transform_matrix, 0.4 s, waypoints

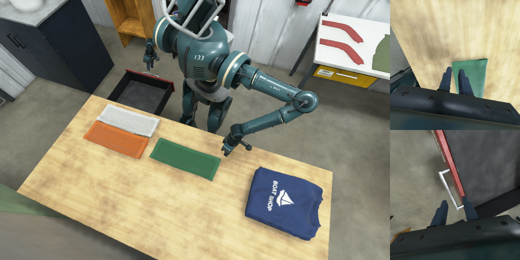R 26 -541 811, 23 -7 -97, 96 21 21, 35. L 258 378 922, 17 0 -98, 98 0 17, 17. Base. Camera 652 517 1936, -34 -32 -88, -65 76 -3
right matrix: -0.185 0.956 0.229 0.026 0.976 0.207 -0.075 -0.541 -0.119 0.209 -0.971 0.811; gripper: 0.035
left matrix: 0.004 0.985 0.173 0.258 1.000 -0.004 -0.004 0.378 -0.004 0.173 -0.985 0.922; gripper: 0.017
base: 0.000 0.000 0.000

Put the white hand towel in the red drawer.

right matrix: 0.028 0.986 0.163 0.104 1.000 -0.027 -0.006 -0.531 -0.002 0.163 -0.987 0.858
left matrix: 0.004 0.985 0.173 0.258 1.000 -0.004 -0.005 0.378 -0.004 0.173 -0.985 0.922
